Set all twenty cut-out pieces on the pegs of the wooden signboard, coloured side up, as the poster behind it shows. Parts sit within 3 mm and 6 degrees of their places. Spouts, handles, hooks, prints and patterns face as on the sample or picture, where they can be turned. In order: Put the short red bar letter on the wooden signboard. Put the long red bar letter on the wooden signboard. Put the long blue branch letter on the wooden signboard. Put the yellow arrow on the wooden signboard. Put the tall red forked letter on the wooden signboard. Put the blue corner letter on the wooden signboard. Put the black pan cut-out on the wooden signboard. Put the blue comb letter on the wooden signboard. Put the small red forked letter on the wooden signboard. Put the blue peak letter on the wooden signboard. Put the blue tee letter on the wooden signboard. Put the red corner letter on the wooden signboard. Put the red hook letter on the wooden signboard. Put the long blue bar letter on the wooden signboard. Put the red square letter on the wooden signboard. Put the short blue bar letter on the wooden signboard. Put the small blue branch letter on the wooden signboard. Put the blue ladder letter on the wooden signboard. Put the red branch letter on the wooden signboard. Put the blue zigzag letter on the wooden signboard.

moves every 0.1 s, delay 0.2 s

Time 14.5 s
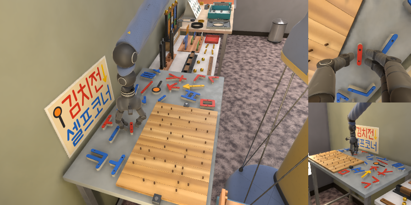C538 R466669427495600500401495488028t500474677i515525678m485525678e520527507

R501504499
R501503499
R501503499
R501503499
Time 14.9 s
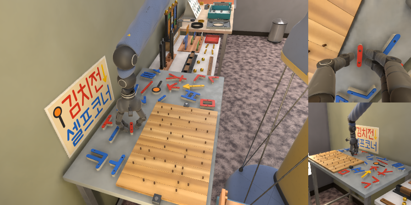C538 R466671427495600500401495488028t500474677i515525678m485525678e520529507

R501504499
R501499499
hold
hold
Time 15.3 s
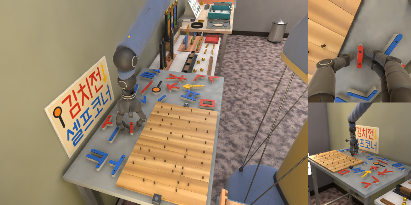C538 R466672427495600500401495488028t500474676i515525678m485525678e520530507

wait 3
R500498499t500502500i500498500m500498500
Rt500505500i500496500m500496500
R501498499i500495500m500495500
Rt500505500i500495500m500495500
Rt500505500i500495500m500495500
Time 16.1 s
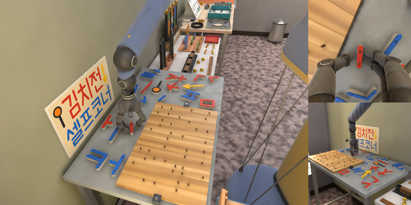C538 R466672427495600500401495488022t500477676i515522678m485522678e520530507

R501498499t500505500i500495500m500495500
Rt500505500i500495500m500495500
R501497499t500501500i500499500m500499500
R501489499t500505497i500497498m500497498
